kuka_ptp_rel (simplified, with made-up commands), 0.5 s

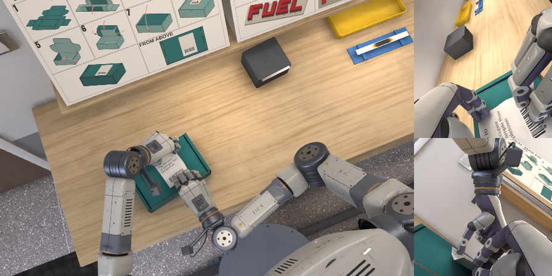R joints 38 1 -97 96 -47 -97 91, 458 123 102, 74 1 -68, 68 1 74, 0, tips 15 41 124, 22 51 125, 4 53 125, -12 49 121, -27 50 109. L joints 42 34 -46 90 76 -72 -44, 541 117 89, 1 0 -100, -18 98 0, 40, tips 15 -18 124, 23 -74 125, 6 -74 124, -10 -40 66, -21 -39 59. Torso joints 796. Base. Camera 253 139 1332, 21 -12 -97, -54 -84 -1

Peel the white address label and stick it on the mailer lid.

R: PTP_REL {A1 -0.06, A2 0.03, A3 0.21, A4 0.19, A5 0.27, A6 0.03, A7 -0.05}
R: SET_thumb({thumb_x 0.3, thumb_y -1.3, thumb_z 0.3})
R: SET_index({index_x 0.0, index_y 1.1, index_z 0.3})
L: PTP_REL {A1 0.00, A2 0.05, A3 0.03, A4 0.07, A5 0.03, A6 -0.03, A7 0.03}
L: GRIP(40.0)
L: SET_index({index_x 1.0, index_y -0.5, index_z 0.9})
L: SET_middle({middle_x 0.1, middle_y -0.8, middle_z 1.3})
